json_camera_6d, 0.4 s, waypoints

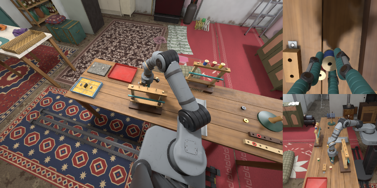R 50 -47 945, 0 52 85, 46 76 -46, 27. Base. Camera 854, 0 -52 -86
{"arm": {"position": [0.050, -0.047, 0.945], "rotation": [0.885, -0.396, 0.244, 0.465, 0.756, -0.460], "gripper": 0.027}, "base": [0.000, 0.000, 0.000]}

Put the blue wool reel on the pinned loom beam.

{"arm": {"position": [0.042, -0.108, 0.815], "rotation": [0.886, -0.395, 0.243, 0.464, 0.758, -0.459], "gripper": 0.019}, "base": [0.000, 0.000, 0.000]}
